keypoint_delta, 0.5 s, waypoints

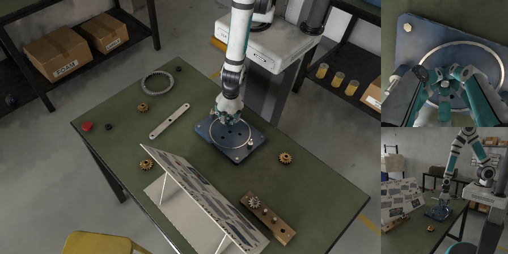R 120 927 712, 0 100 0, 10 0 -99, 6, tips 0 -11 147, 11 -3 147, 7 9 147, -6 9 146, -10 -3 146. Base. Camera 1839, -3 81 59, 100 3 0

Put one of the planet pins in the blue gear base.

R499510500501499495500499504t501516490i479508485m488480484r513483486l518506487 B500500500
